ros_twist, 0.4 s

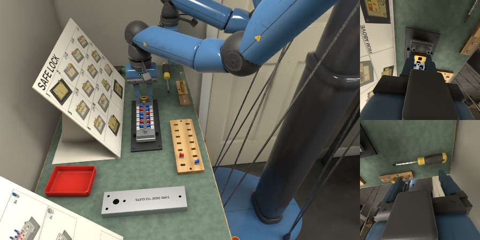R 330 -326 114, 0 0 -100, 0 -100 0, 94. L 441 -124 62, 0 0 -100, -100 0 0, 30. Base. Camera 419 570 575, -11 -74 -67, -99 13 2

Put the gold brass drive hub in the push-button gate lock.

right_twist: {linear: {x: 0.000, y: 0.000, z: 0.000}, angular: {x: 0.00, y: 0.00, z: 0.00}}
right_gripper: {position: 0.094}
left_twist: {linear: {x: 0.001, y: -0.001, z: -0.012}, angular: {x: 0.00, y: 0.00, z: 0.00}}
left_gripper: {position: 0.040}
cmd_vel: {linear: {x: 0.000, y: 0.000}, angular: {z: 0.000}}
